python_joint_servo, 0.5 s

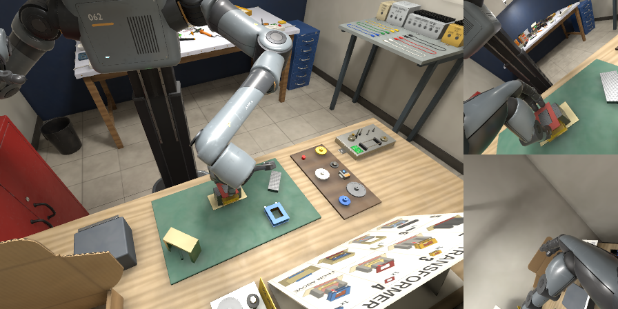R joints -6 52 23 144 -134 57 -62, 492 -185 413, 64 75 -13, 73 -66 -19, 96, tips 17 -13 122, 29 106 123, 6 107 125, -18 107 121. L joints 58 52 -65 84 107 -102 -124, 502 225 75, 0 0 -100, 98 22 0, 39, tips 17 -20 123, 26 -75 124, 6 -77 124, -13 -42 57. Torso joints 786. Base. Camera 934 179 637, -70 10 -71, 18 98 -3
right.servo_j([-0.096, 0.903, 0.402, 2.510, -2.331, 0.989, -1.083])
right.gripper.move(0.096)
right.move_thumb(0.017, -0.013, 0.122)
right.move_index(0.029, 0.106, 0.123)
right.move_middle(0.006, 0.107, 0.125)
right.move_ring(-0.018, 0.107, 0.121)
left.servo_j([1.009, 0.903, -1.129, 1.467, 1.859, -1.788, -2.167])
left.gripper.move(0.039)
left.move_thumb(0.017, -0.020, 0.123)
left.move_index(0.026, -0.075, 0.124)
left.move_middle(0.006, -0.077, 0.124)
left.move_ring(-0.013, -0.042, 0.057)
torso.move(0.786)
base.move(0.000, 0.000, 0.000)

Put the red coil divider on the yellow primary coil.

right.servo_j([-0.096, 0.903, 0.401, 2.509, -2.331, 0.988, -1.083])
left.servo_j([1.002, 0.887, -1.136, 1.445, 1.845, -1.779, -2.179])
left.gripper.move(0.025)
left.move_thumb(0.018, -0.027, 0.122)
left.move_index(0.026, -0.072, 0.124)
left.move_middle(0.006, -0.072, 0.123)
